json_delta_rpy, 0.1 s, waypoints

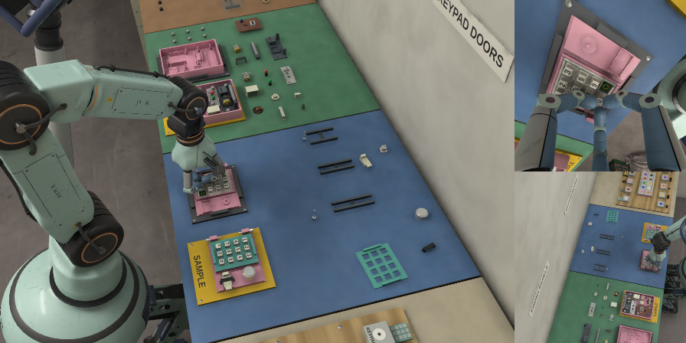R 231 108 28, -2 1 -100, -100 0 2, 9, tips 0 -13 133, 12 6 133, -10 5 133. Base. Camera 239 -706 936, 10 66 -74, 97 -22 -6

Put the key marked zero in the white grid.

{"arm": {"position": {"x": -0.1, "y": 0.0, "z": 6.6}, "rotation": {"roll": -0.2, "pitch": -0.8, "yaw": 0.2}, "grip": 0.15, "thumb": {"thumb_x": 0.0, "thumb_y": -6.0, "thumb_z": 0.0}, "index": {"index_x": 5.0, "index_y": 4.0, "index_z": 0.0}, "middle": {"middle_x": -7.0, "middle_y": 4.0, "middle_z": 0.0}}, "base": {"forward": 0.0, "left": 0.5, "turn_left": 0.0}}
